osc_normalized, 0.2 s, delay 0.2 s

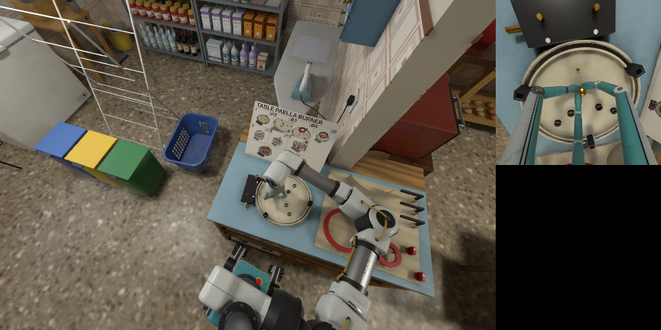R 466 73 849, 12 -4 -99, 88 -46 12, 7, tips 0 -4 197, 12 7 198, -10 6 198. Base. Camera 109 27 1797, 42 23 -88, 47 -88 0

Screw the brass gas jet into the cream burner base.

[0.000, 0.000, 0.000, 0.000, 0.000, 0.000, 0.84, 0.000, 0.000, 0.000, 0.000, 0.000, 0.000, 0.000, 0.000, 0.000, 0.000, 0.000, 0.000]
